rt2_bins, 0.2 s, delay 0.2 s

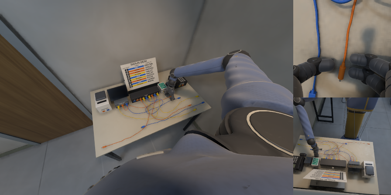R 690 -560 2, -1 -5 -100, 99 11 -2, 26, tips 0 -25 158, 15 23 159, -15 23 160. Base. Camera 126 -38 937, 56 -23 -79, -38 -92 0

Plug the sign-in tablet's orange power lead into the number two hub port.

0 128 128 128 128 128 128 225 128 132 128 128 125 129 128 125 129 128 128 128
